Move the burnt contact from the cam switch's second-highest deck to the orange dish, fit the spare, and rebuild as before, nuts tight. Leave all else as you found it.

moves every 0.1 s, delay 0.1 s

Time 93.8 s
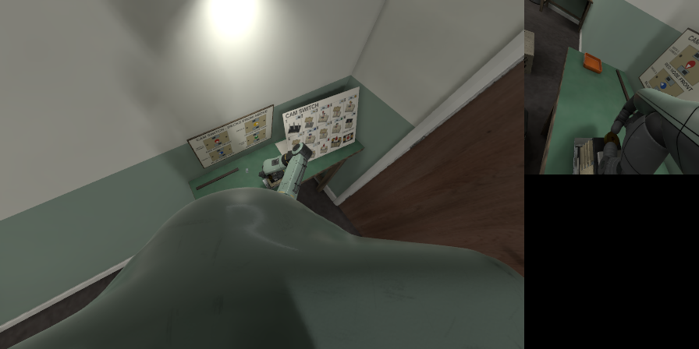C563 R513721357497600500400497505008t523537628i524575630m508554576r487552567e513653282

hold
R500494500500502500500
R498489499500505500500
R491490496500511500500
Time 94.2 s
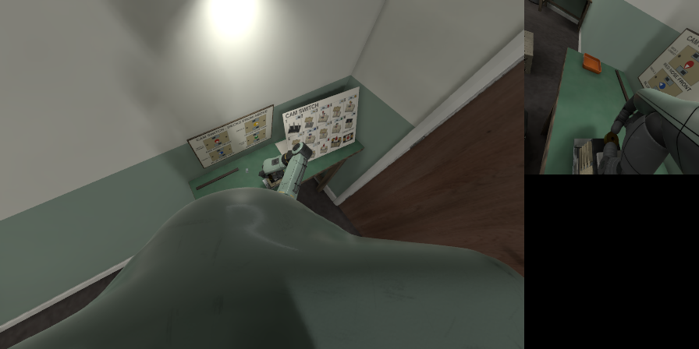C563 R513719357497600500400497506008t523537628i524575630m508554576r487552567e513654281

R484495493500518500500
R478504491500525500500
R475514489501529500500
R477521490501531500500
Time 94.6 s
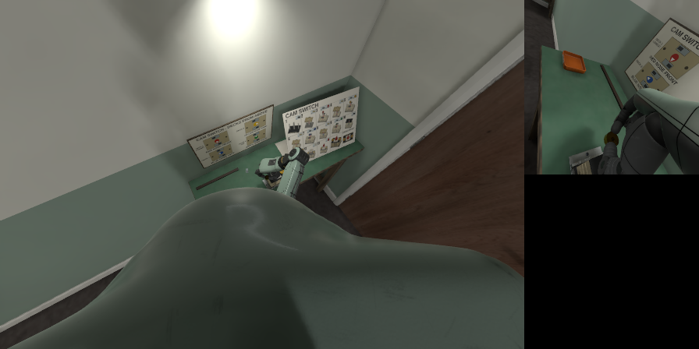C563 R507718355497600500405497532008t523537628i524575630m508554576r487552567e508658270

R481525492501531500500
R486528494501530500500
R491529495501528500500
R495525497501523500500
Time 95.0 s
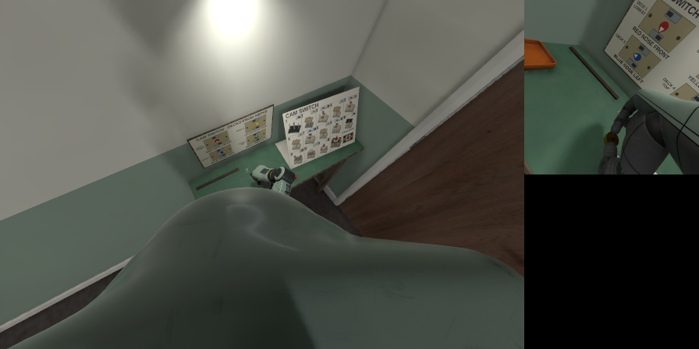C563 R498728351498600501430498572008t523537628i524575630m508554576r487552567e500661251

R498520499501516500500
R500516499501508500500
R500512500
R500506500
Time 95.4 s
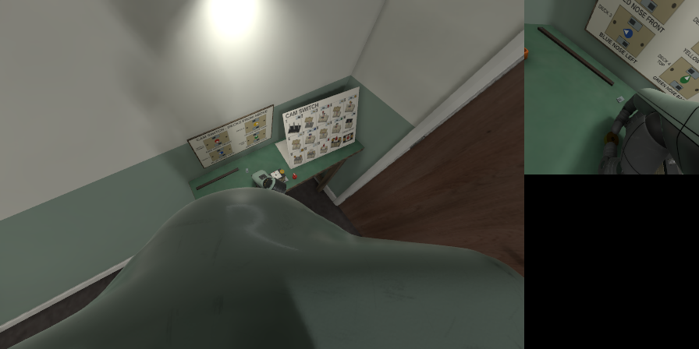C563 R497738350498600502451498587008t523537628i524575630m508554576r487552567e498661244

hold
hold
Rt500503500i501497499
Rt501500500i500499500
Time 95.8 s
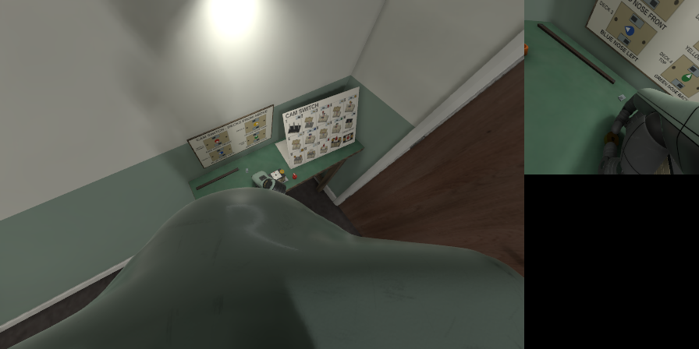C563 R497739350498600502451497587008t523537628i524574630m508554576r487552567e498661244

Rt500499500i500501500
R500500500
R500493500t500499500i500501500
R500485501500501499500t500498500i500501500
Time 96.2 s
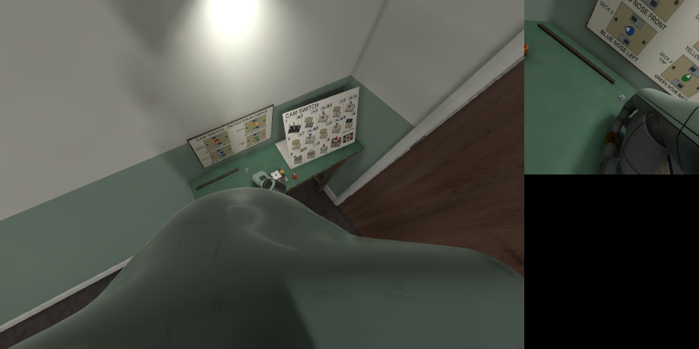C563 R497739350498600502451497587010t523536628i524576631m508554576r487552567e498661244

R501479501500506500500t500495500i499505500m500499503r500499502
R504475502500511500500t499496501m500499507r500497507
R513472505500518500500t500498501m500500507r500497508
R522470509500524500500m500500507r500498508
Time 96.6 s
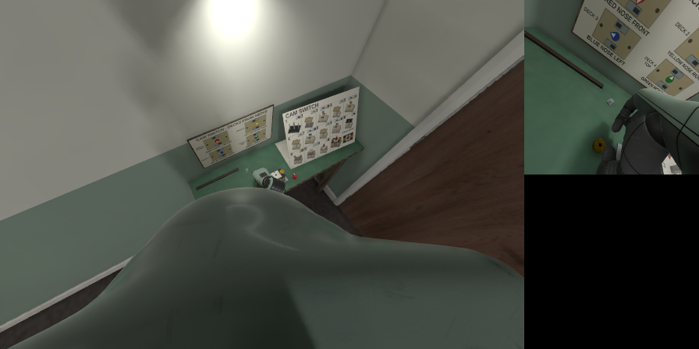C563 R498729351499600503462497593016t522532628i523580631m508553581r487549572e497661241

R529472513500527500500m500500506r500500506
R535476515500528500500m499499505r500500504
R539481516500528499500m499499503
R540485517500528499500m500500502
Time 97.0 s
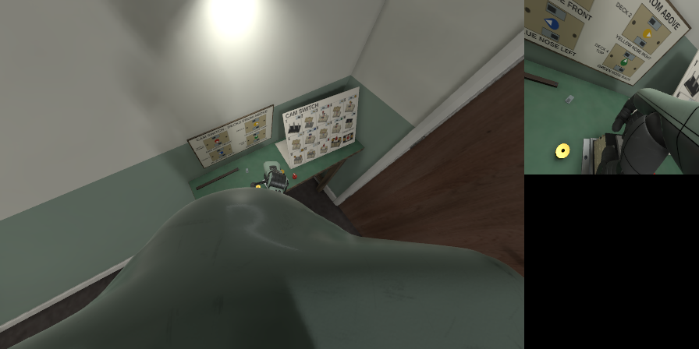C563 R512717357499600503503497600016t523532629i523581631m508552588r487549579e497661240

R538488517500527499500
R535491515499525499500
R527494512499519499500
R518497508500512499500
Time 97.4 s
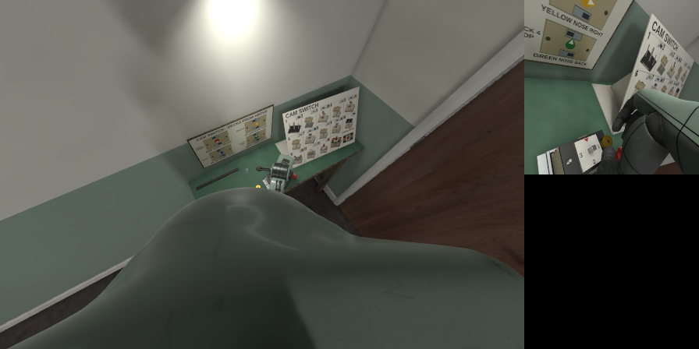C563 R528712364500600503541498591016t523532629i523581631m508553589r487548579e499661248

R509500503500506499500
hold
R500500500
hold
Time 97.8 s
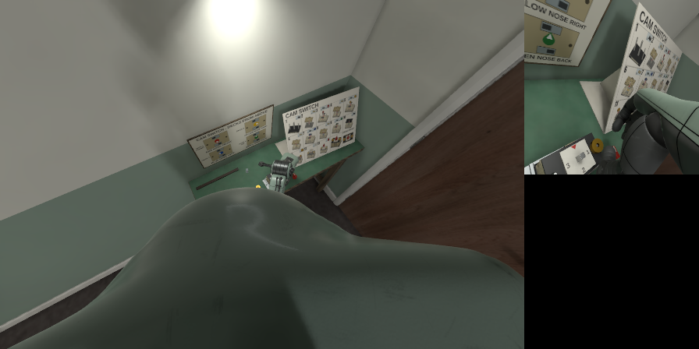C563 R532712365501600502548498588016t523532629i523581631m508553589r487548579e500661251

R500501500t500501500i500499500
R498507501
R497514501
R498518501
R498518501
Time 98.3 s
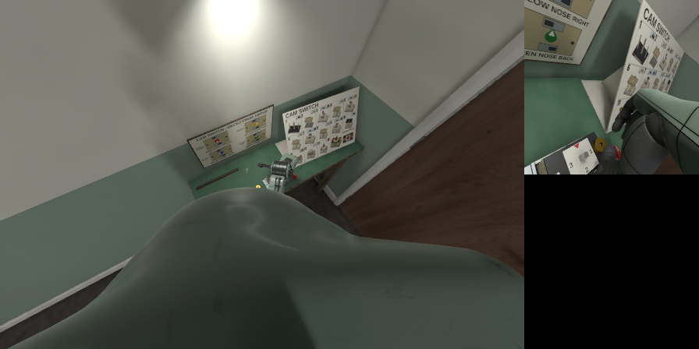C563 R531715365501600502548498588015t523532629i523580631m508553589r487548579e500661252

R498515501
R499511500
hold
R500501499
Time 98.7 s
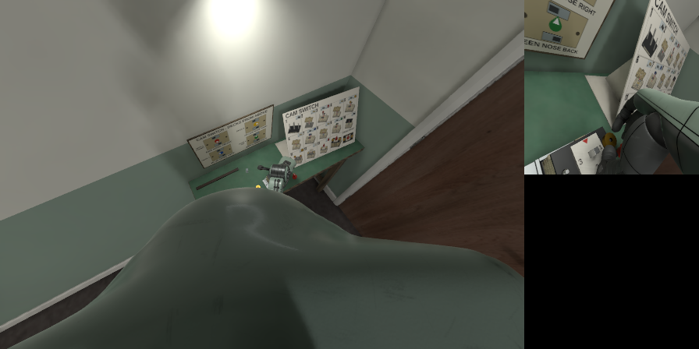C563 R531721366501600502548498588015t523533629i523580631m508553589r487548579e500661252

hold
hold
Rt499501500i500498500
R500500500500499500500t500504500i501495500
Rt500504500i501495500
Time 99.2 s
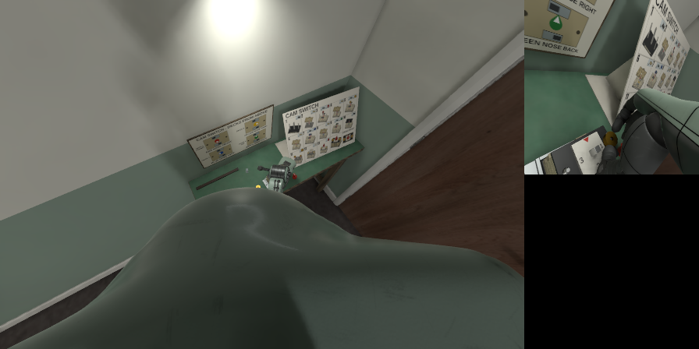C563 R531722365501600502548497588014t522533629i523579631m508553589r487548579e500661252

R500500500500498500500t500504500i501495500
R500500501500491500500i500499500
R500500501500484500500t500499499i500498499
R501500500500480500500t500504497i501493496m500500497r500500498
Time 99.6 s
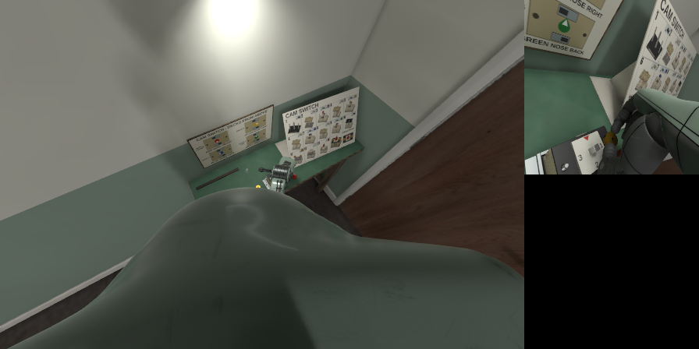C563 R531722366501600502539498592009t523536629i524576631m508553589r487548579e500661252

R501500500500477500500t501509495i502488494m500499496r500500496
R500500500500476500500t501510495i502488494
R499501500500476500500t501509497i502489496m500500496r500500496
R499501500500475500500i502488495m500500496r500500497
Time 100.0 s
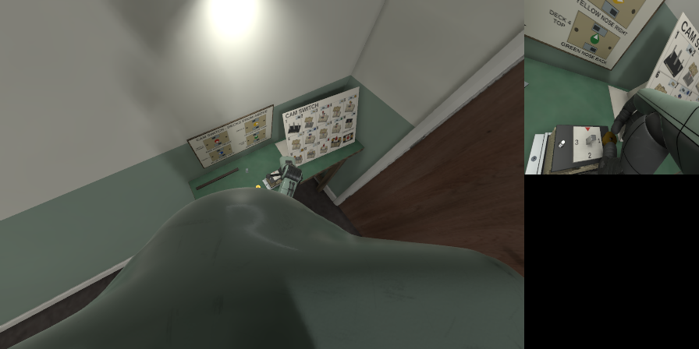C563 R531722366501600503504497600007t523537628i524575630m508552586r487549576e501661254

R499501500500473500500t500510496m500500496r500500497
R499502500499471500500m500500496r500501497
R499502500499469500500
R499502500499466501500m500500497r500501497
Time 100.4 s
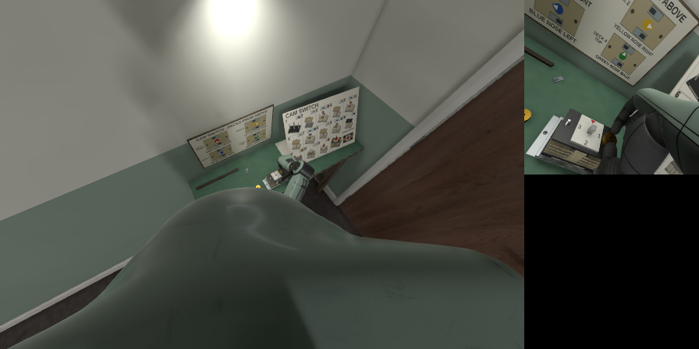C563 R531721366500600503462497592007t522537628i524574631m508552580r487549572e506660261

R499502500499463500500
R499502500500462500500m500501498r500501498
R499502500499462500500
R499502499499462500500
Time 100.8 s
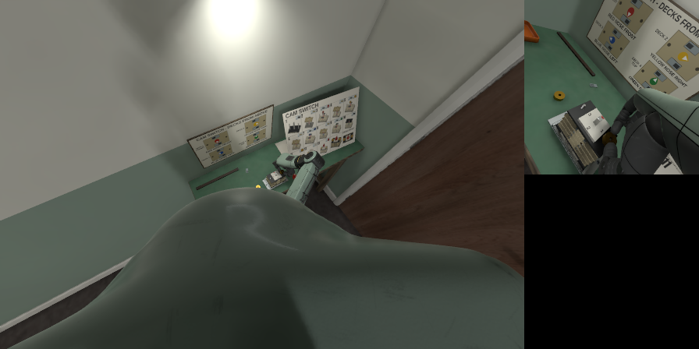C563 R530721367498600503418497557008t522537628i524574631m508553577r487550569e516655276

R499502499499462500500
R500502499499466500500
R500502499499472499500t501509497i502489495r500501499
R500502499499482499500t501506498i501492496r499500500
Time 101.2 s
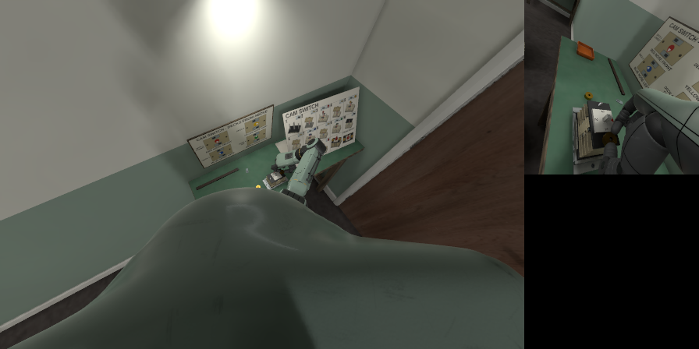C563 R530721367497600501400497507008t522537628i524575631m508553577r487551569e524646293

Rt501503499i501495498m500500502r500500502
Rt501501500i501496499m500500504r500499504
Rm500499505r500499504
R500500500500500500500r500499503
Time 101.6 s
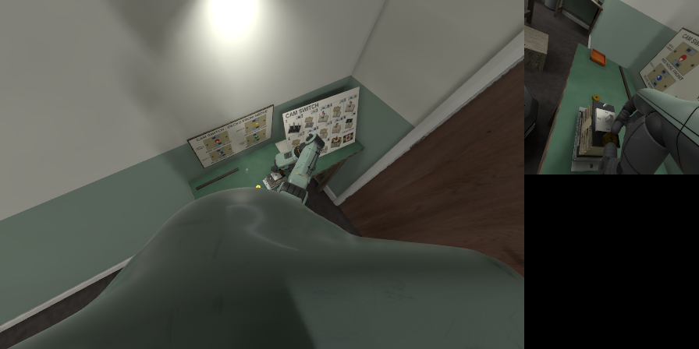C563 R529721367497600500400497496008t522537628i524575631m508553580r487550571e525642299

Rm500500503r500499502
Rr500499502
Rt500502499
hold
R500500500500500500500
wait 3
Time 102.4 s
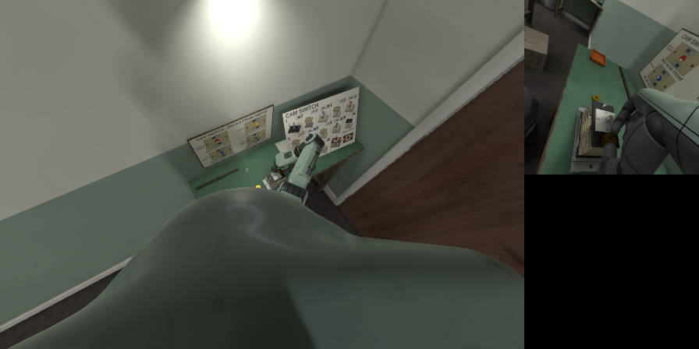C563 R529721367497600500400497496008t522536628i524574631m508553584r486549575e525642299

R501502499i500498499
R501503499500502499500t500501500i500499500
R501502499500509499500t500499500i500501500
R501502499500518500500
R502502499500527500500t501498500i500501500
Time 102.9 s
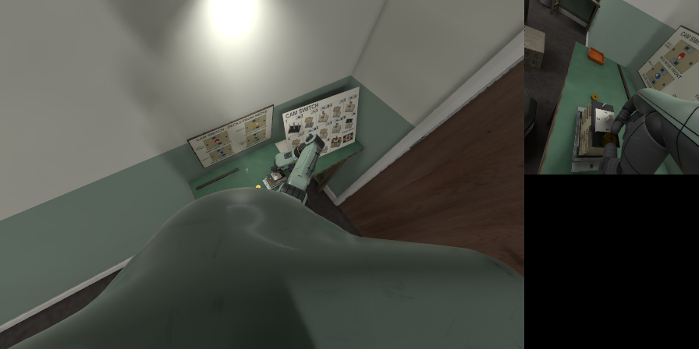C563 R530721367498600500400498501008t522536628i524574630m508553584r486549575e524644297

R502501500500535500500i500501500
R501501500500538500500t500497500i500503500
R500500499501539500500t500499500
R500500499501539500500
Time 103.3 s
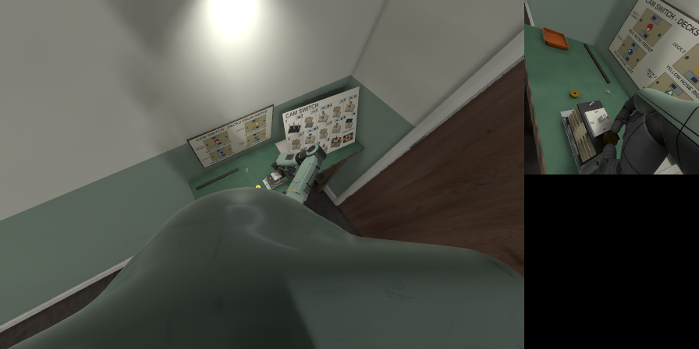C563 R530722366498600500412498548012t523534628i524577630m508553584r486549575e519652282

R501500499501538500500i499502500m500500503r500500502
R501499500501536500500i499501500m500500504r500500504
R500499500501535499500m500500504
R500500500501532499500m500500503r500500503
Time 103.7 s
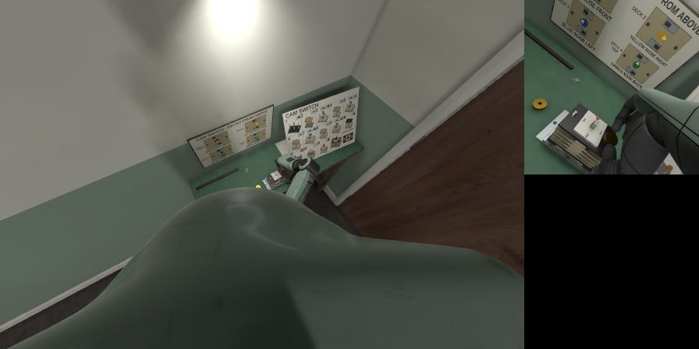C563 R531722366498600501453498588014t522534628i523579630m508553586r486549577e509659266

R499500499501529500500
R499499499501528500500
R500499500501526499500
R500499500501524499500
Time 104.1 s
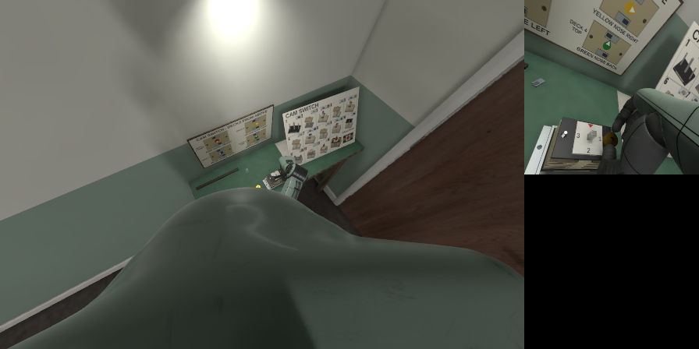C563 R531722366499600502498498600013t522534628i523579630m508553589r486549579e503661255

R499500500501524499500
R499500500500524499500
R499499500500523500500
R500499500500516500500
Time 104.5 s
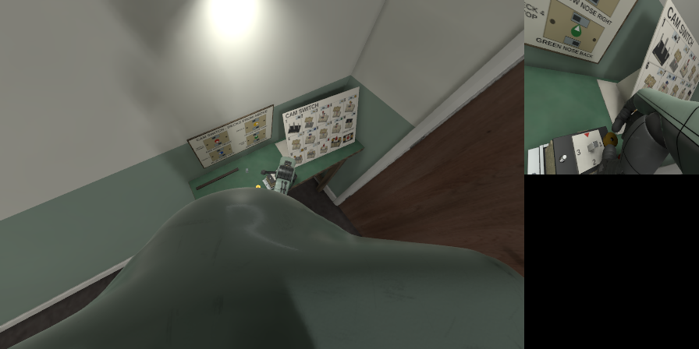C563 R531722366501600502535498594013t522534628i523579630m508553589r486549579e500661252

hold
R500500500500501499500
hold
hold
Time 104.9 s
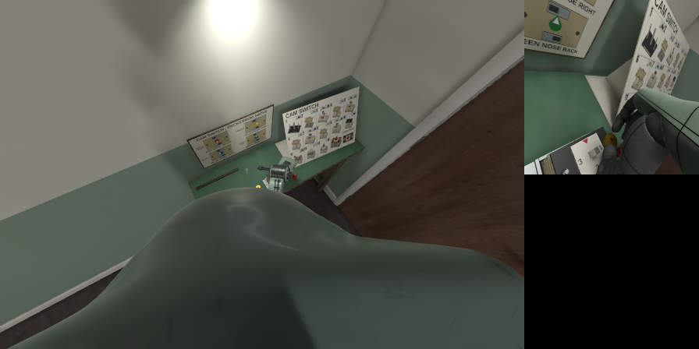C563 R531721366501600502548497588013t522534628i523579630m508553589r486549579e500661252

hold
R500501500500499500500t500504500i501496500
Rt500505500i501495500
R500500500500498500500i501495500
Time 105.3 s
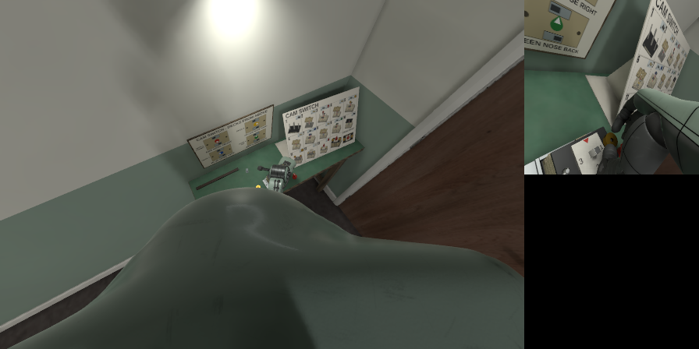C563 R531722365502600502547497588011t522535628i524577630m508553589r486549579e500661251

R500499500500491500500t500498500i500495500
R500500501500484500500i499500500
R501500501500480500500t500500499i500498499m500500499r500500499
R500500500500477501500t500503499i500497498m500500497r500500497
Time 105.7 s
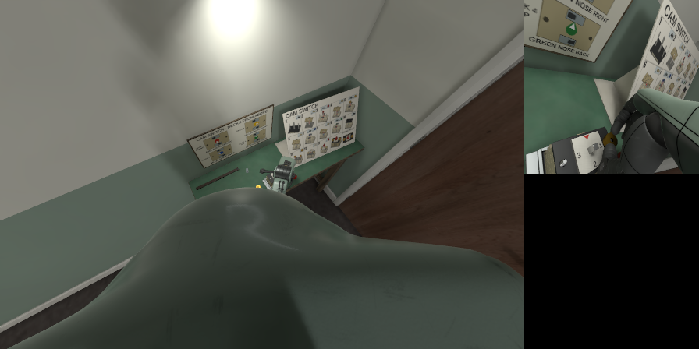C563 R531721366501600502531497595010t522535628i524574631m508553589r486549579e500661252

R500500500500476501500m500500496r500500496
R500500500500476500500t500503500i501496499m500500496
R500501501500475500500t500503499m500500496r500501497
R500501501500473500500r500501497
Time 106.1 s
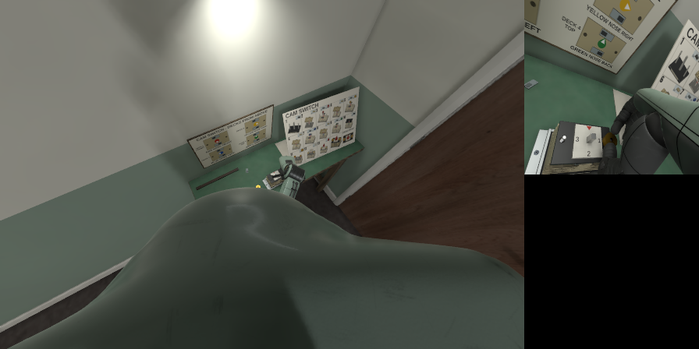C563 R530721366500600503495497600008t522536628i524574630m508553585r486549576e502661255

R500501500499471500500m500500498
R500502500499469500500
R500502500499466500500
R500502500499463500500
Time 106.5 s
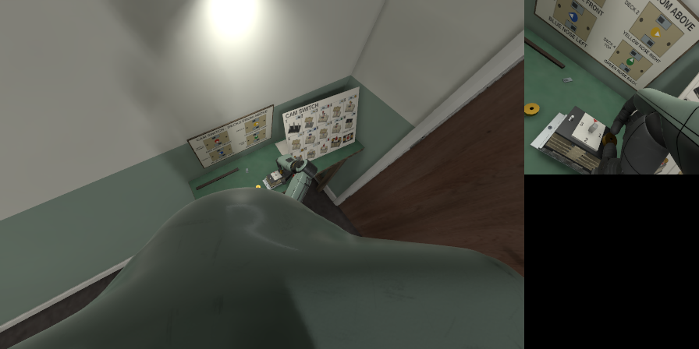C563 R530721366499600503450497587008t522536628i524574630m508553582r486550573e508659264

R500502501499462501500
R500502500499462500500
R500502500499462500500
R500502500499462500500
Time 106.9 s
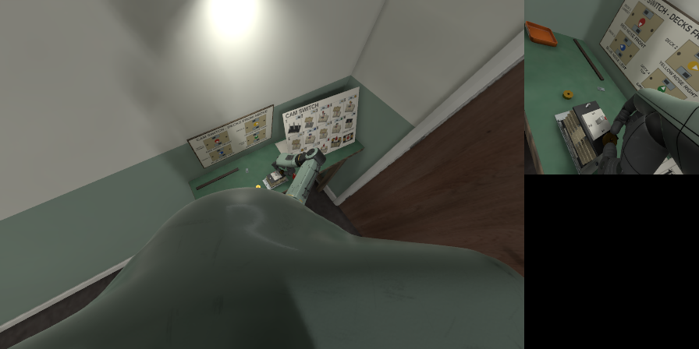C563 R530721367498600502411497545008t523536628i524574630m508553582r486550573e518653280

R500502500499466500500
R500502500499472499500
R500502500499482499500
hold
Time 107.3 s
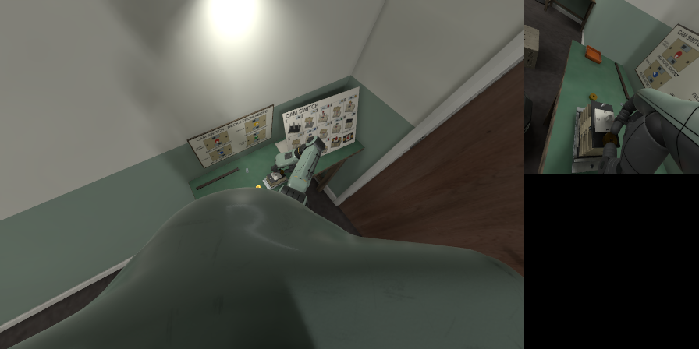C563 R529721367497600501400497499008t523536628i524574630m508553582r486550573e524644296

hold
R500500500500500500500
hold
hold
hold
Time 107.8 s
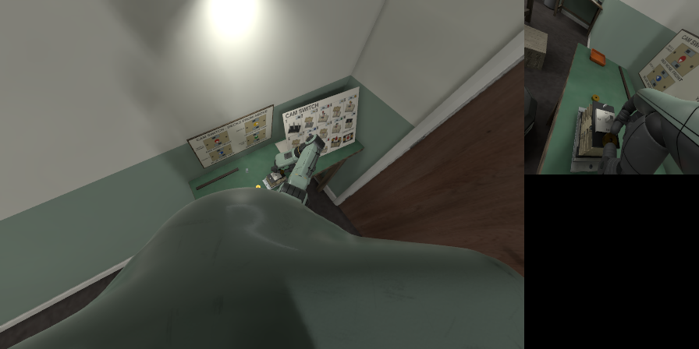C563 R529721367496600501400496496008t523536629i524574631m508553582r486550573e525643298

hold
R501501500t500502499i500498499
R501502500499502499500t500501500i500499500
R501502500499509499500t500499500i500501500
R501502500499517500500
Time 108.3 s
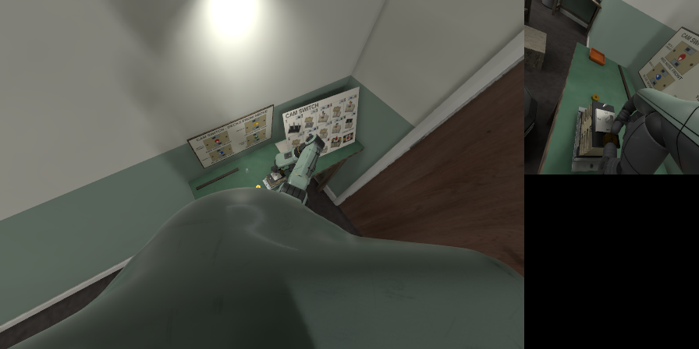C563 R529721367497600500400497499008t522536628i524574630m508553582r486550573e525643298

R501502500500527500500t500498500i500502500
R501501499500534500500t500498500
R501500498501537500500t500497500i499503500
R501499499501539500500t500499500
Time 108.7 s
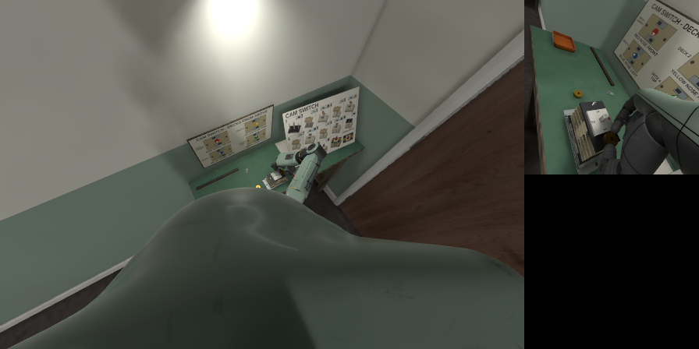C563 R530722366498600500409498542011t522534628i524576630m508553582r486550573e521650286

R500500499501539500500i500502500
R500501499501538500500i500502500m500500502r500499502
R500500499500536500500i500501500m500500505r500499504
R500500499500534500500m500500506r500499505
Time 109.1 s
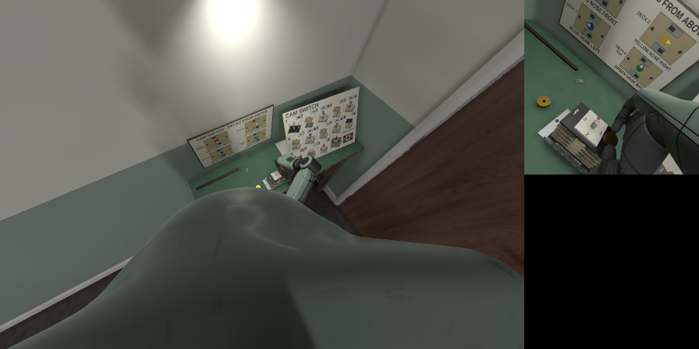C563 R530722366498600502448498585014t522533628i523579631m508553583r486549574e511658269

R500500499501532499500r500500504
R499500500501529499500m500500502r500500503
R499500500501527499500m500500501
R500500499501526499500
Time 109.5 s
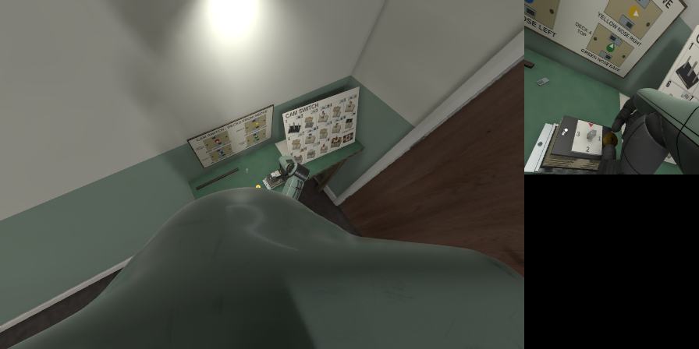C563 R531721366499600502492498600014t522533628i523579631m508553588r486549579e504660258

R500500499501525499500m500500501
R499499500500524499500
R499499500500523500500
R499500500500523500500
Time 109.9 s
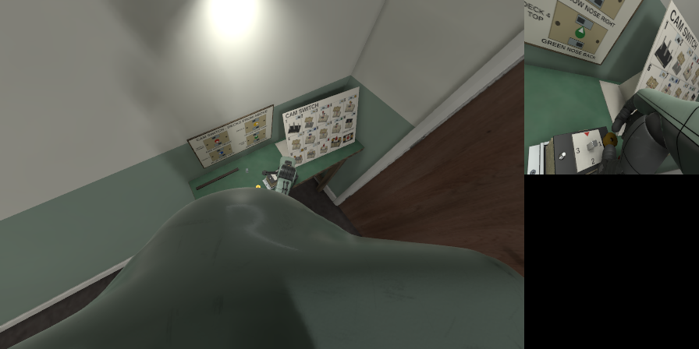C563 R531721366500600502530498595014t522533628i523579631m508553589r486549580e500661252

R499500500500516499500
R500500500501506499500
hold
hold
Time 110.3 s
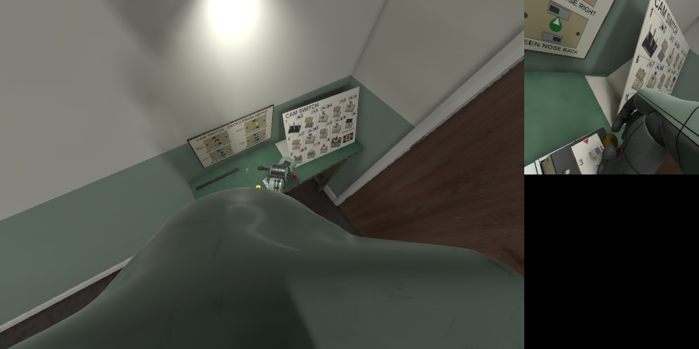C563 R531721366501600503548497588014t522533628i523579631m508553589r486549580e500661251

Ri500499500
R499500500499499500500t500504500i500496500
Rt500505500i501495500
R500500500500498500500i501495500
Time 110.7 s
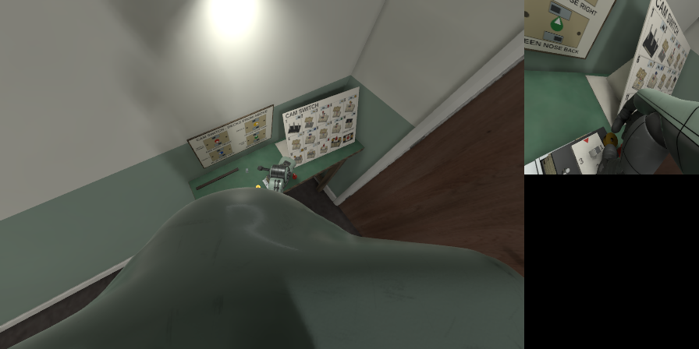C563 R530721366501600502547497588011t522535629i523577631m508553589r486549580e500661252

R500500500500491500500t500498500i501495500
R501500500500484500500t500500499i500499499
R501501501500480500500t500502499i500497498m500500497r500500498
R500501500500477500500m500499496r500500496
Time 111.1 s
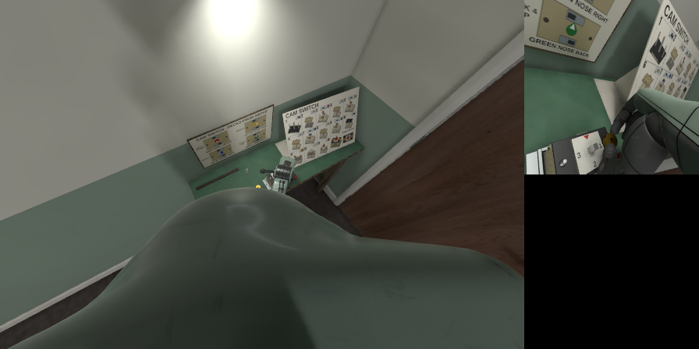C563 R531721366501600502531497595009t522535628i524574631m508553589r486549580e500661252

R500500500500476500500t500503499i500497499
R500500501500476501500t500503499i501496499m500500496r500500496
R500500501500475501500
R500501500500474500500t500504499i501495499m500500497r500501497
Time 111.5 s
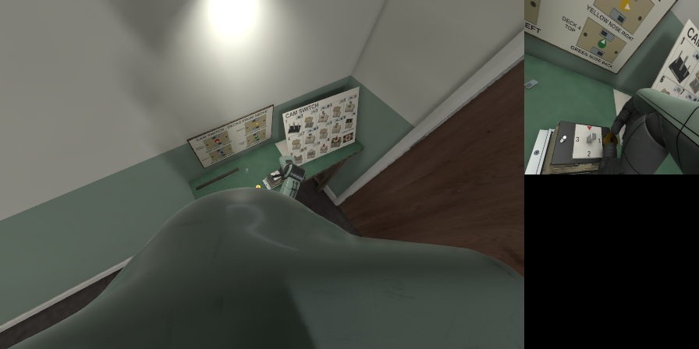C563 R530721366500600503494497600007t522536628i524574630m508552584r486549575e502661255

R500501500500471500500t500505498i501495498m500500497r500501497
R500501501499468500500t500506498i501494498m500500497r500501497
R500501501499466500500i501493497m500500497r500501497
R500501501499464500500t500507498m500501497
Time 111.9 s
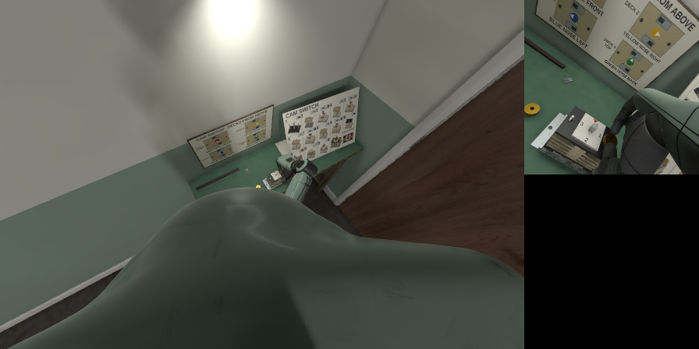C563 R530721367499600503450497587007t522537628i524573631m508552580r486550571e508659264

R500502501499462500500m500501497r500501498
R500502500500462500500
R500502500499462500500
R500502501499462500500m500501499r500501499
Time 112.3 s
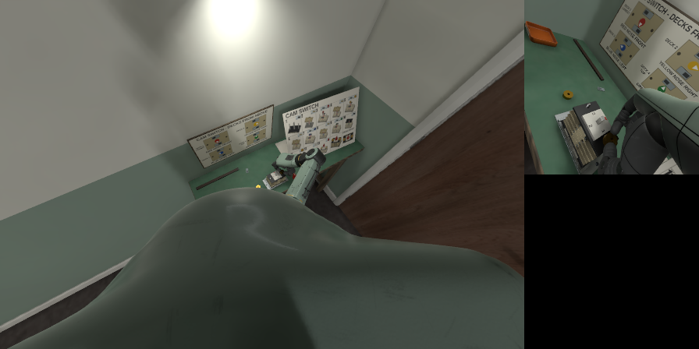C563 R530721367498600502411497545008t522537628i524574631m508553577r486551568e518653280

R500502501499466500500
R500502500499472500500
R500501500499482499500
R500501500499493499500
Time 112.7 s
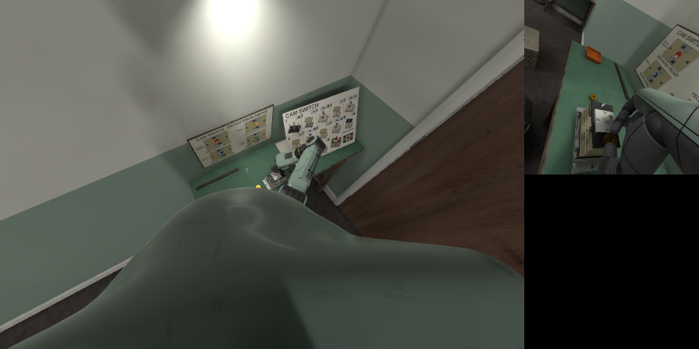C563 R529721367497600501400497499008t523537629i524574631m508554576r486552568e524644296

hold
hold
Rt500504498i501495498
R501502500500502500500t500501499i500498499
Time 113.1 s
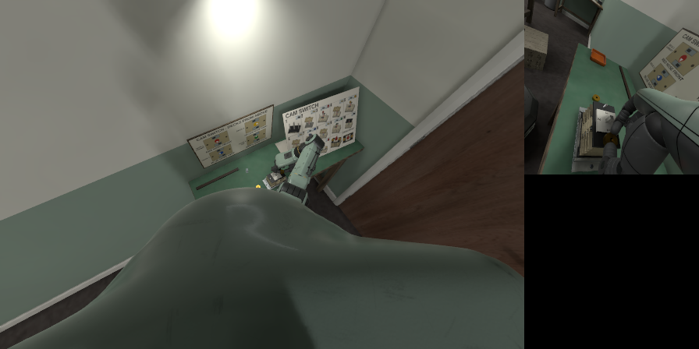C563 R529721367497600500400497496008t522537629i524574631m508554576r486552568e525642299

R501502500500509500500t500499500i500501500
R501501500500517500500
R501501500500527499500t500498500i500501500
R501501500500535499500t500498500i500501500
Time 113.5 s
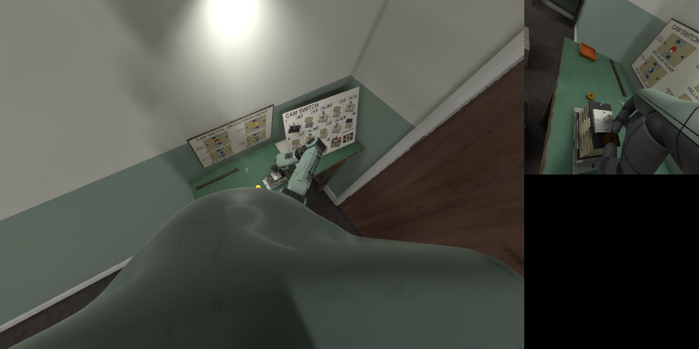C563 R530721366497600501401497515010t522536628i524575631m508554576r486552568e524645294

R501501499500538500500t500496500i499504500
R501500499500539500500
R501500499501539500500t500499500
R501500499501538500500t500501500i500502500m500499505r500498505
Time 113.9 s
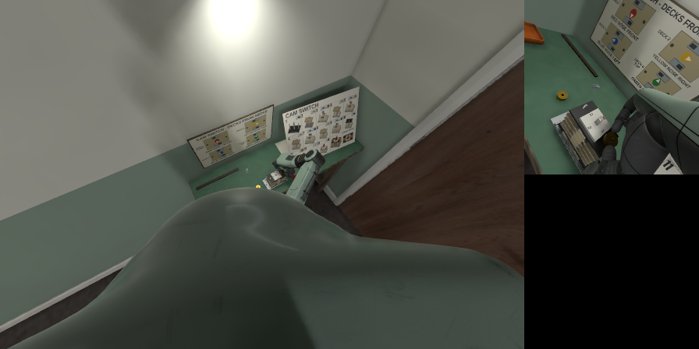C563 R530721366498600501425498566015t522532628i523579631m508554576r486552568e516654278

R500500499501536500500i500501500m500498509r500497508
R499500499501535499500m500498509r500497508
R500500499501532499500m500500507r500499506
R500500500501529500500m500500504r500500504
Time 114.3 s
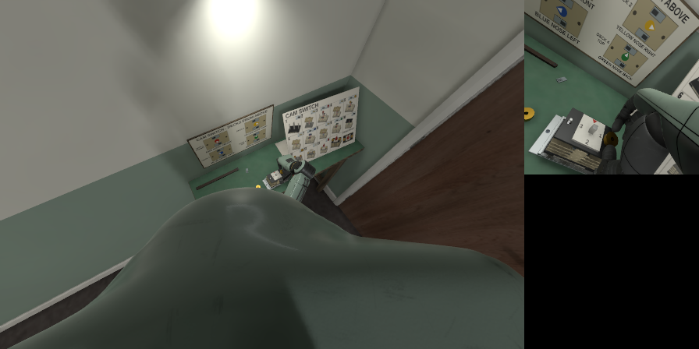C563 R530722366499600502471498596014t522533628i523580631m508552586r486548576e507660262

R500500500501528500500m500500503
R500499500501526499500
R499499499500525499500r500500501
R499500499500524499500
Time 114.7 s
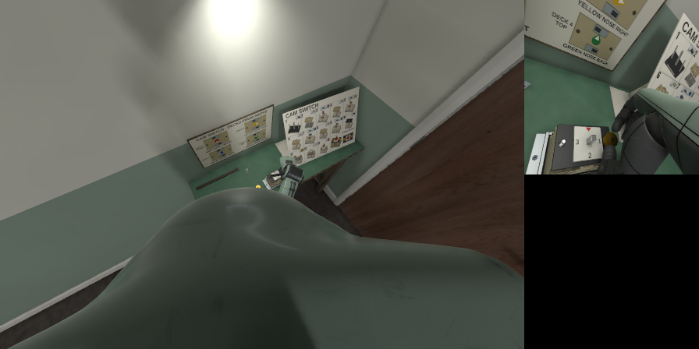C563 R531721366500600502512498599014t522533628i523580631m508552589r486549579e502661254

R500500500501524499500
R500499500501523499500
R499499500500516500500
hold
